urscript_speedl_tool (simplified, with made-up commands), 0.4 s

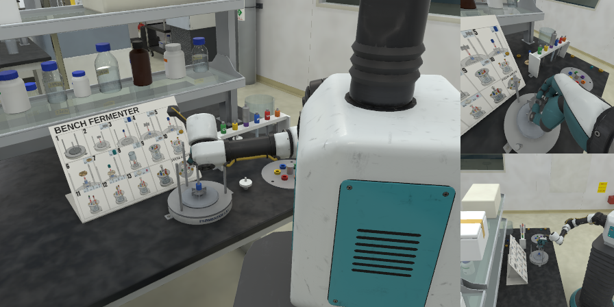R -122 551 1016, -42 88 25, 51 0 86, 4, tips 18 32 107, 18 60 108, 7 44 67, -10 42 58, -21 41 53. Base. Camera 710, -2 46 89, 100 4 0

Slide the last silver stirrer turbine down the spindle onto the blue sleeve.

speedl(in_tool([-0.007, -0.001, 0.014, 0.00, 0.00, 0.00]), a=5)
rq_move(255)
set_thumb([0.000, 0.000, 0.000])
set_index([0.000, 0.000, 0.000])
set_middle([0.000, 0.000, 0.000])
set_ring([0.000, 0.000, 0.000])
set_little([0.000, 0.000, 0.000])
set_base([0.000, 0.000, 0.000])
